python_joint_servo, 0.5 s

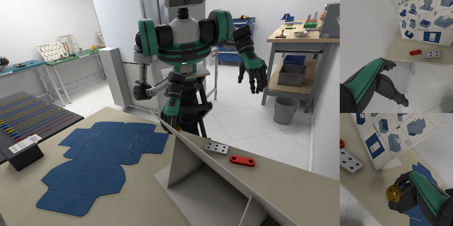R joints 9 15 -27 125 -17 -102 54, 422 -159 868, -1 -1 -100, 86 -52 0, 50, tips 15 15 124, 21 79 125, 4 81 125, -13 72 121, -28 75 109. L joints 30 33 -20 136 27 -110 39, 425 166 1015, 0 0 -100, -100 0 0, 96, tips 15 12 123, 21 -106 124, 4 -106 125, -12 -107 122, -28 -104 102. Torso joints 283. Base. Camera 1065 -247 1333, -85 9 -51, 17 98 -11
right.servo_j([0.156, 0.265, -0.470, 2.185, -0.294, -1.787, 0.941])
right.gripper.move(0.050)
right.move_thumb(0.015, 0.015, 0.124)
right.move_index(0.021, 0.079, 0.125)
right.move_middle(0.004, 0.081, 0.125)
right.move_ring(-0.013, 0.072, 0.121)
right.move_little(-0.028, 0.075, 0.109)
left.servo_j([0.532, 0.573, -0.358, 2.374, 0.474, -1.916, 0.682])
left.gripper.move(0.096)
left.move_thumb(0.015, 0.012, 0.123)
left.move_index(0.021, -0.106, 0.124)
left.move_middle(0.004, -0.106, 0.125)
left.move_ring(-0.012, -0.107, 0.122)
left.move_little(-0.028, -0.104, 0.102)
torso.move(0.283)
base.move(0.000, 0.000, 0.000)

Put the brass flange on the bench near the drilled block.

right.servo_j([0.264, 0.230, -0.632, 1.977, -0.275, -1.673, 1.016])
right.gripper.move(0.036)
right.move_thumb(0.017, 0.042, 0.118)
right.move_index(0.020, 0.064, 0.122)
right.move_middle(0.005, 0.071, 0.123)
right.move_ring(-0.012, 0.073, 0.121)
right.move_little(-0.028, 0.076, 0.109)
left.servo_j([0.527, 0.574, -0.356, 2.377, 0.473, -1.914, 0.683])
